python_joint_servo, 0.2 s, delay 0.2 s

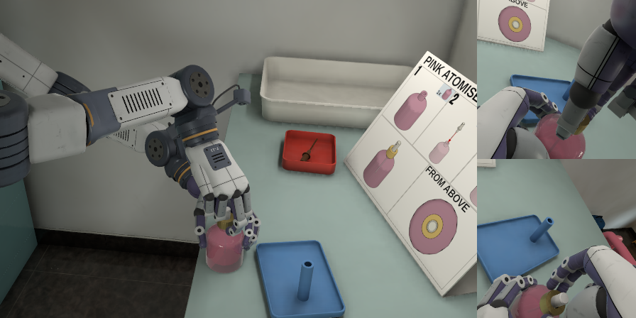R joints 85 -6 -98 52 -125 93 -72, 670 18 895, 0 0 -100, 66 -75 0, 29, tips 14 24 124, 24 67 125, 6 68 125, -10 41 60, -22 40 55. L joints 36 24 -45 80 56 -27 55, 667 18 847, 12 -87 -47, -99 -13 -1, 58, tips 15 -12 124, 23 -84 125, 6 -85 125, -10 -43 56, -22 -42 51. Torso joints 666. Camera 729 -658 1449, -6 84 -54, 100 9 4
right.servo_j([1.488, -0.103, -1.702, 0.904, -2.176, 1.626, -1.248])
right.gripper.move(0.029)
right.move_thumb(0.014, 0.024, 0.124)
right.move_index(0.024, 0.067, 0.125)
right.move_middle(0.006, 0.068, 0.125)
right.move_ring(-0.010, 0.041, 0.060)
right.move_little(-0.022, 0.040, 0.055)
left.servo_j([0.635, 0.425, -0.785, 1.403, 0.985, -0.463, 0.961])
left.gripper.move(0.058)
left.move_thumb(0.015, -0.012, 0.124)
left.move_index(0.023, -0.084, 0.125)
left.move_middle(0.006, -0.085, 0.125)
left.move_ring(-0.010, -0.043, 0.056)
left.move_little(-0.022, -0.042, 0.051)
torso.move(0.666)

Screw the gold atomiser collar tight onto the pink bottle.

right.servo_j([1.511, 0.204, -1.726, 1.306, -2.204, 1.128, -1.876])
right.gripper.move(0.035)
right.move_thumb(0.015, 0.022, 0.124)
right.move_index(0.024, 0.071, 0.125)
right.move_middle(0.006, 0.073, 0.125)
right.move_ring(-0.010, 0.040, 0.065)
right.move_little(-0.022, 0.040, 0.058)
left.servo_j([0.634, 0.423, -0.787, 1.397, 0.988, -0.457, 0.957])
left.gripper.move(0.043)
left.move_thumb(0.017, -0.033, 0.121)
left.move_index(0.023, -0.074, 0.124)
left.move_middle(0.007, -0.073, 0.123)
left.move_ring(-0.011, -0.043, 0.056)
left.move_little(-0.021, -0.041, 0.052)
torso.move(0.669)
